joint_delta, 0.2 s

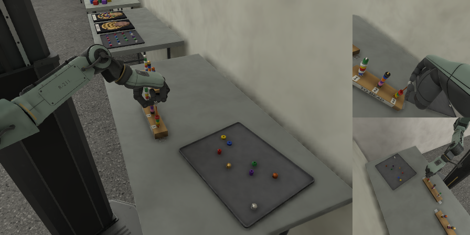R joints -104 -26 127 -31 -63 43, 79 349 127, 8 17 -98, 39 90 19, 2, tips 22 39 129, 25 67 131, 8 53 78, -13 51 69. Torso joints 772. Base. Camera 635 -65 594, -59 53 -61, 69 73 -3

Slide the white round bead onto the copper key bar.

R502499498501504499498t501505498i501495498m500500500r500500500 B500500500
